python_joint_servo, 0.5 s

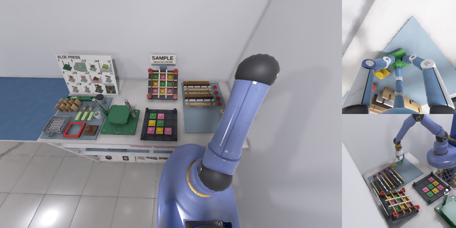R joints 14 36 -22 112 22 35 -155, 425 -231 42, 1 -1 -100, -25 97 -1, 22, tips 0 -19 147, 16 9 146, -17 10 147. Torso joints 523. Base. Head 1 57. Camera 10 152 735, 54 1 -84, 2 -100 0
arm.servo_j([0.249, 0.632, -0.387, 1.955, 0.389, 0.619, -2.709])
arm.gripper.move(0.022)
arm.move_thumb(0.000, -0.019, 0.147)
arm.move_index(0.016, 0.009, 0.146)
arm.move_middle(-0.017, 0.010, 0.147)
torso.move(0.523)
base.move(0.000, 0.000, 0.000)
head.move(0.024, 0.994)

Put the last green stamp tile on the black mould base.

arm.servo_j([0.019, 0.476, -0.387, 2.139, 0.315, 0.576, -2.507])
arm.gripper.move(0.007)
arm.move_thumb(0.000, -0.015, 0.145)
arm.move_index(0.011, 0.008, 0.144)
arm.move_middle(-0.011, 0.005, 0.144)
